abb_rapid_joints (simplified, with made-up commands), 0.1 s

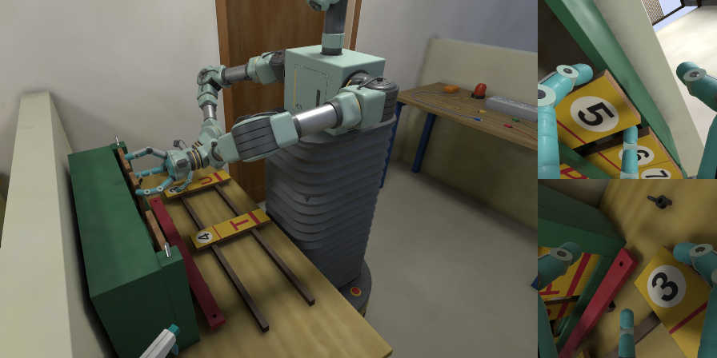R joints 65 62 -112 120 8 -70 -54, 511 -314 93, 82 0 -57, -57 1 -82, 102, tips 0 -59 147, 51 30 147, -52 29 147. L joints 88 1 -122 94 35 -113 -22, 650 -53 293, 100 -3 -3, 3 -1 100, 92, tips 0 62 147, 45 -22 149, -45 -22 149. Torso joints 334. Base. Camera 729 764 764, -44 -71 -55, -85 53 0
T_ROB_R: MoveAbsJ [64.6,61.5,-111.7,120.1,7.6,-69.8,-54.1], v10, fine, tool0;
T_ROB_R: g_MoveTo 102.4;
T_ROB_R: Set_thumb [0.0,-59.1,146.9];
T_ROB_R: Set_index [51.2,29.8,146.6];
T_ROB_R: Set_middle [-51.6,29.1,146.7];
T_ROB_L: MoveAbsJ [87.9,0.5,-121.5,94.3,35.5,-113.4,-21.6], v10, fine, tool0;
T_ROB_L: g_MoveTo 92.4;
T_ROB_L: Set_thumb [0.0,62.3,146.9];
T_ROB_L: Set_index [45.0,-21.8,149.1];
T_ROB_L: Set_middle [-45.4,-21.6,148.7];
Set_torso [334.0];
Set_base [0.0,0.0,0.0];

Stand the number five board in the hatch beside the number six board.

T_ROB_R: Set_thumb [0.0,-59.6,146.9];
T_ROB_R: Set_index [51.5,30.2,146.5];
T_ROB_R: Set_middle [-52.1,29.1,147.1];
T_ROB_L: MoveAbsJ [87.2,1.0,-120.4,96.7,36.5,-116.4,-21.2], v100, fine, tool0;
T_ROB_L: g_MoveTo 107.8;
T_ROB_L: Set_thumb [0.0,63.6,146.9];
T_ROB_L: Set_index [54.4,-30.3,147.1];
T_ROB_L: Set_middle [-52.8,-28.2,147.7];
Set_base [0.1,0.1,0.0];
